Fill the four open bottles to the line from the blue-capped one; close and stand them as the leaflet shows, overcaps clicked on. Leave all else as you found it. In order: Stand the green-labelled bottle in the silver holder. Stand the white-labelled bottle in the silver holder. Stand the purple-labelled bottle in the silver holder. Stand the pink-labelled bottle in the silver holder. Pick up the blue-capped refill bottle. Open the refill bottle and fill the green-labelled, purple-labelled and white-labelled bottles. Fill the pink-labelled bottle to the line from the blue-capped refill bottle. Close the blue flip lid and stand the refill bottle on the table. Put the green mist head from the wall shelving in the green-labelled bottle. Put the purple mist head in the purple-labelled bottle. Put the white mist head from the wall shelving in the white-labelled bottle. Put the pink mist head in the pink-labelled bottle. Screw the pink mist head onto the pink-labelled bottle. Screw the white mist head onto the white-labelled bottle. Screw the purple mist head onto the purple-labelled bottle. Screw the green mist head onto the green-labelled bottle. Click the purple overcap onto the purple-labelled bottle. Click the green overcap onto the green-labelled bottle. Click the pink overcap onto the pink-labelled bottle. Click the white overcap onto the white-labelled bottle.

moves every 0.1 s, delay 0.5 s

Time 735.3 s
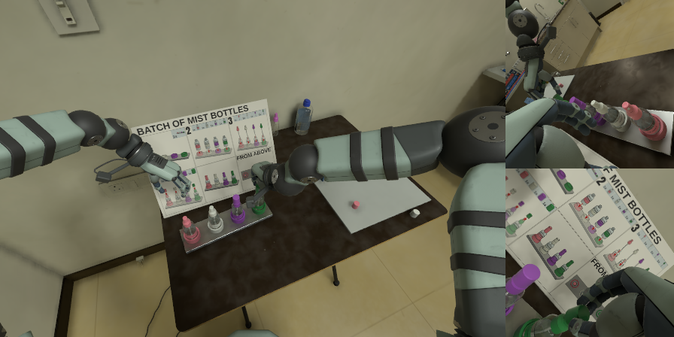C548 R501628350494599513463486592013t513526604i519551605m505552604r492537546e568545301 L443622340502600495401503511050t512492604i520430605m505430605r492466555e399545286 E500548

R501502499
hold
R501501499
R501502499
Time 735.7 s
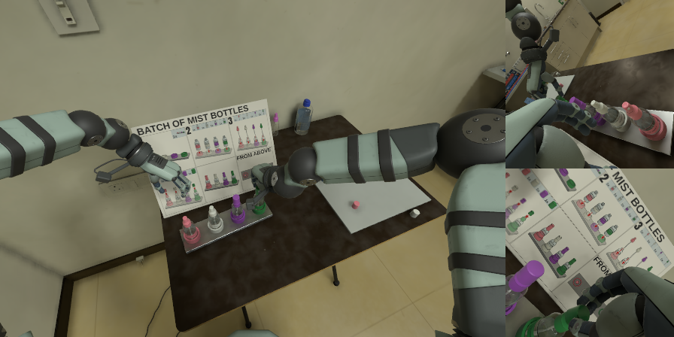C548 R501630350494599513463486592013t513526604i519551605m505552604r492537546e568546301 L443622340502600495401503511050t512492604i520430605m505430605r492466555e399545286 E500548

R501502499
R501503499 L501499499
hold
R501504498
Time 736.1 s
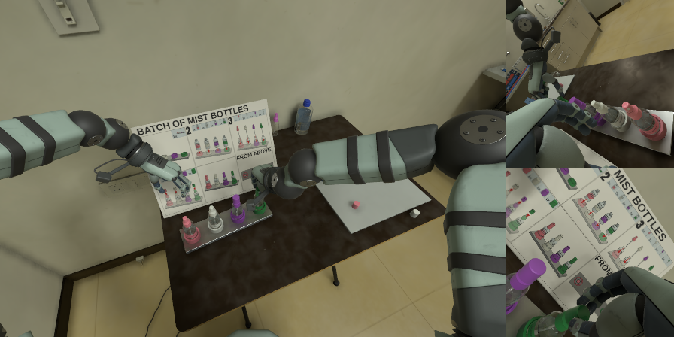C548 R501631351494599513463486592013t513526604i519551605m505552604r492537546e568546302 L443622340502600495401503511050t512492604i520430605m505430605r492466555e399545286 E500548

hold
R501504498
R501505499
R501500499500500500500
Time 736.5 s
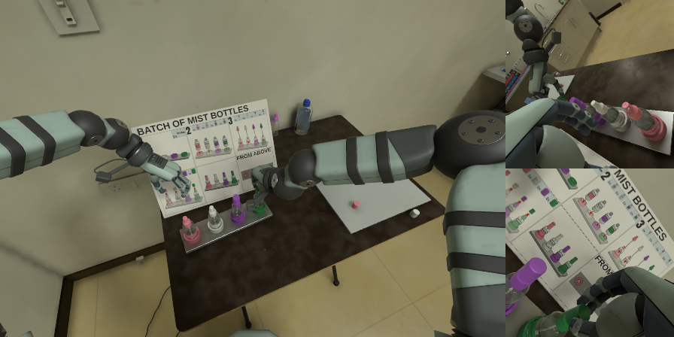C548 R501631351494599513463486592013t513526604i519551605m505552604r492537546e567547302 L443622340502600495401503511050t512492604i520430605m505430605r492466555e399545286 E500548

hold
hold
hold
hold
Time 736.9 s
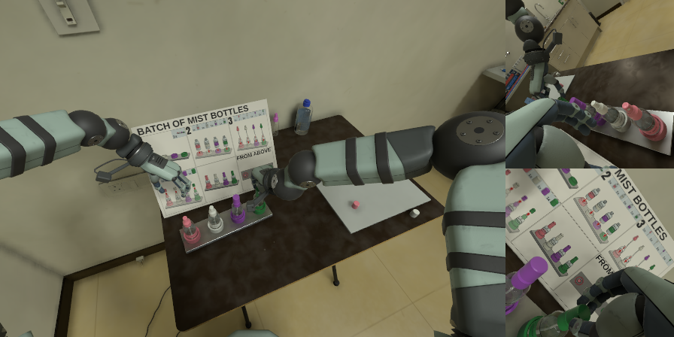C548 R501632351494599513463486592013t513526604i519551605m505552604r492537546e567547302 L443622340502600495401503511050t512492604i520430605m505430605r492466555e399545286 E500548

hold
Rt501513496
hold
hold
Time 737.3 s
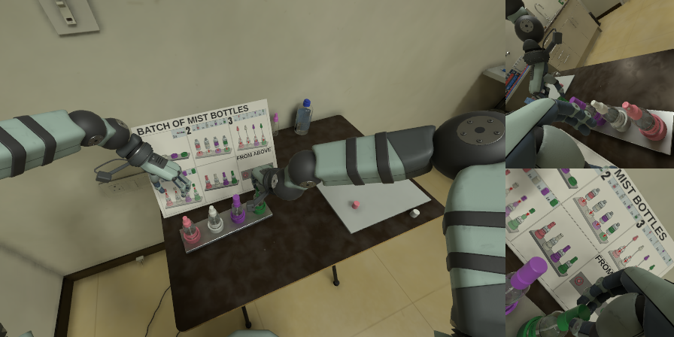C548 R501632351494599513463486592013t513526604i519551605m505552604r492537546e567547302 L443622340502600495401503511050t512492604i520430605m505430605r492466555e399545286 E500548

hold
hold
R501502498
hold
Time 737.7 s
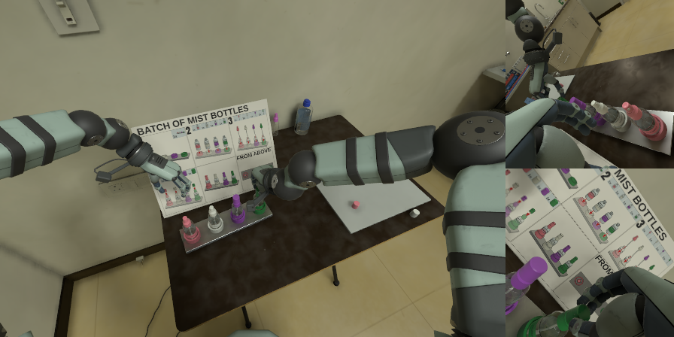C548 R501632351494599513463485592013t513526604i519551605m505552604r492537546e567547302 L443622340502600495401503511050t512492604i520430605m505430605r492466555e399545286 E500548

hold
R501503499
hold
hold
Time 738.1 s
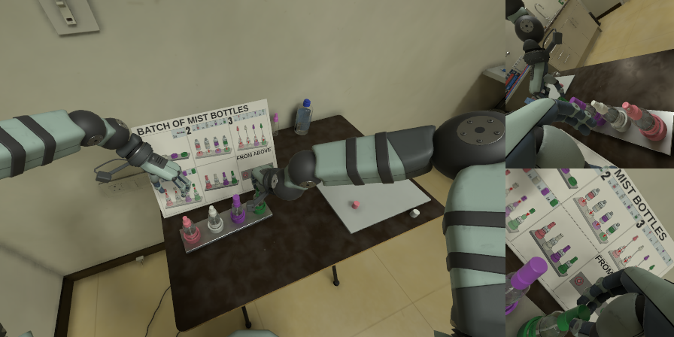C548 R501632351494599513463486592013t512526604i519551605m505552604r492537546e567547302 L443622340502600495401503511050t512492604i520430605m505430605r492466555e399545286 E500548

R501504498
hold
R501499499500500500500
hold
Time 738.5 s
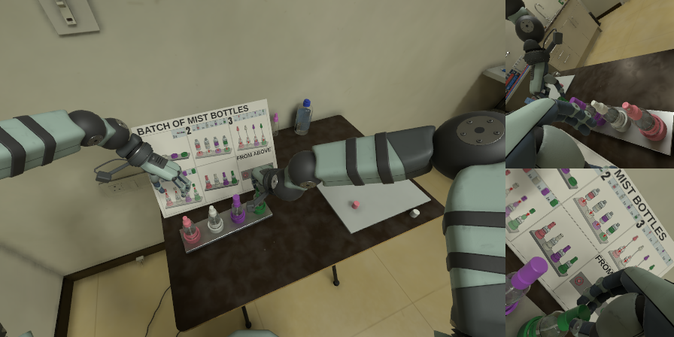C548 R501632351494599514463485592013t512526604i519551605m505552604r492537546e567547302 L443622340502600495401503511050t512492604i520430605m505430605r492466555e399545286 E500548

hold
hold
hold
hold
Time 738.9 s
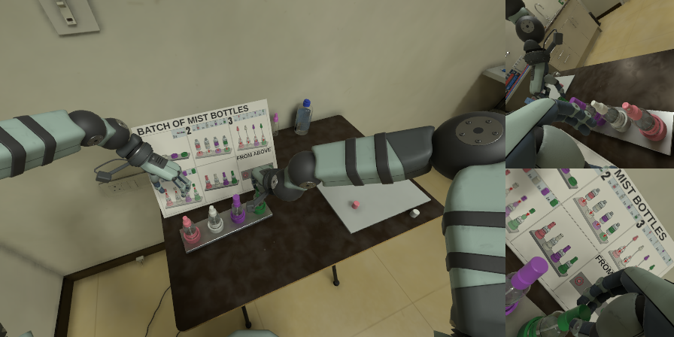C548 R501632351494599514463485592013t512526604i519551605m505552604r492537546e567547302 L443622340502600495401503511050t512492604i520430605m505430605r492466555e399545286 E500548

hold
hold
hold
R501492498499499500500
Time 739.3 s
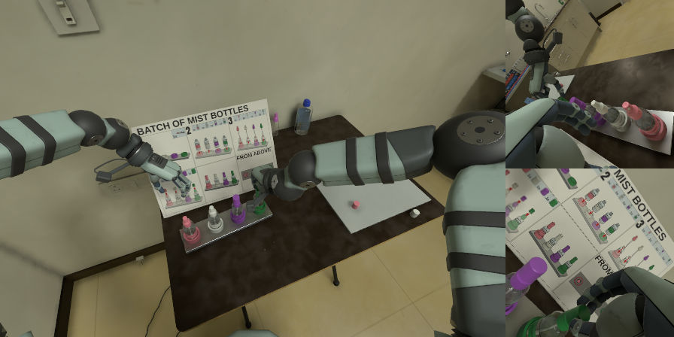C548 R501632351494599514463485592013t512526604i519551605m505552604r492537546e567547302 L443622340502600495401503511050t512492604i520430605m505430605r492466555e399545286 E500548

R501483498
R501479498499500500500
R501481498499500499500
R501487498
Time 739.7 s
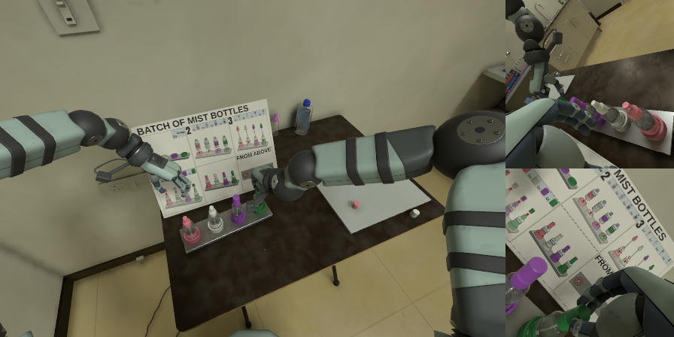C548 R501632351494599514463485592013t512526604i519551605m505552604r492537546e567547302 L443622340502600495401503511050t512492604i520430605m505430605r492466555e399545286 E500548

hold
hold
hold
hold
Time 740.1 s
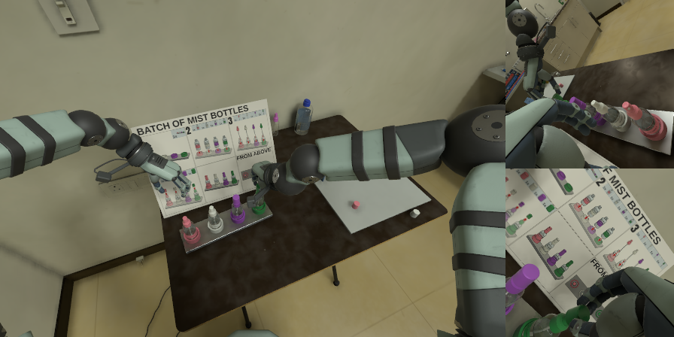C548 R501626350494599512463487592013t512526604i519551605m505552604r492537546e568543300 L443622340502600495401503511050t512492604i520430605m505430605r492466555e399545286 E500548

hold
hold
hold
hold
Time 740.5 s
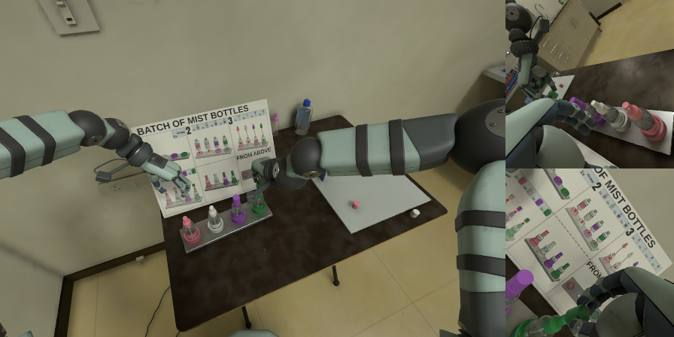C548 R501623350495599511462487592013t512526604i519551605m505552604r492537546e568541299 L443622340502600495401503511050t512492604i520430605m505430605r492466555e399545286 E500548

hold
hold
hold
hold
